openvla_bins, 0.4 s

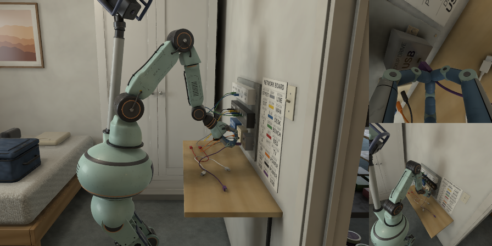R 257 106 1411, 74 64 19, -67 72 19, 0, tips 0 -7 131, 8 3 134, -7 3 134. Base. Camera 1344, 1 -97 -23

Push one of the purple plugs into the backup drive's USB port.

129 129 129 130 128 128 8 128 128 128 128 128 128 128 128 128 128 128 128
